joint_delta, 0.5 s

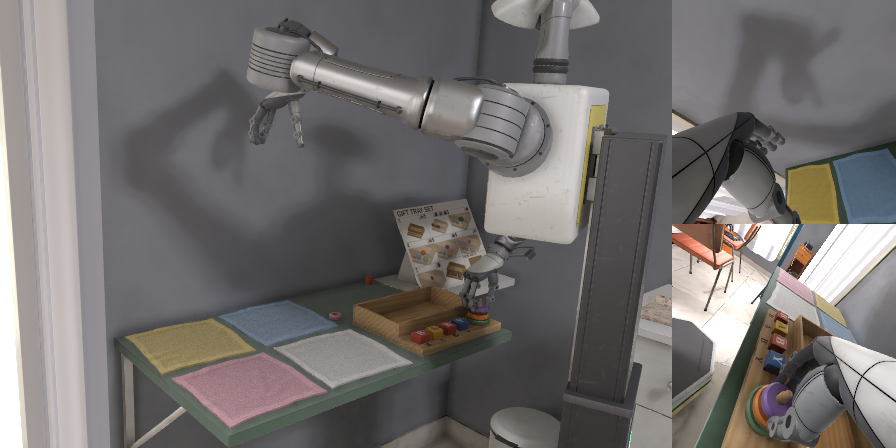R joints -27 83 -34 124 68 -12 -33, 260 -429 72, 0 0 -100, 58 81 0, 39, tips 14 22 134, 26 78 135, 7 77 135, -11 47 60. L joints 98 38 -68 83 -112 85 -114, 675 -17 528, 0 0 -100, -100 0 0, 104, tips 9 10 133, 25 -112 135, 6 -113 135, -11 -113 131. Torso joints 887. Base. Camera -195 1266 669, 47 -86 -22, -87 -49 4

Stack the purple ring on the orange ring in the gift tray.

R507496493494503500495485t500512498i499494499m500495499r500499500 B500500500
